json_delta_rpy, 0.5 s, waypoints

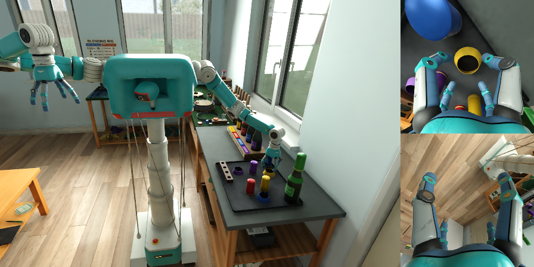R 367 -317 548, 0 0 -100, 0 100 0, 126, tips 0 -73 123, 72 0 123, 0 72 123, -72 0 123. L 174 661 63, -1 -1 -100, -5 100 -1, 70, tips 0 42 123, 42 0 123, 0 -42 123, -42 0 123. Base. Camera 1176 82 793, -89 14 -44, 14 99 2

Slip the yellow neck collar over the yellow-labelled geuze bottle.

{"right": {"position": {"x": 0.1, "y": -0.1, "z": -0.1}, "rotation": {"roll": 0.0, "pitch": 0.1, "yaw": 0.0}, "thumb": {"thumb_x": 0.0, "thumb_y": 0.1, "thumb_z": 0.0}, "index": {"index_x": -0.1, "index_y": 0.0, "index_z": 0.0}, "middle": {"middle_x": 0.0, "middle_y": -0.1, "middle_z": 0.0}, "ring": {"ring_x": 0.1, "ring_y": 0.0, "ring_z": 0.0}}, "left": {"position": {"x": 0.3, "y": 0.0, "z": -11.7}, "rotation": {"roll": 0.4, "pitch": 0.2, "yaw": 0.2}, "grip": 0.55, "thumb": {"thumb_x": 0.0, "thumb_y": -1.9, "thumb_z": 0.0}, "index": {"index_x": -1.8, "index_y": 0.0, "index_z": 0.0}, "middle": {"middle_x": 0.0, "middle_y": 1.3, "middle_z": 0.0}, "ring": {"ring_x": 1.8, "ring_y": 0.0, "ring_z": 0.0}}}
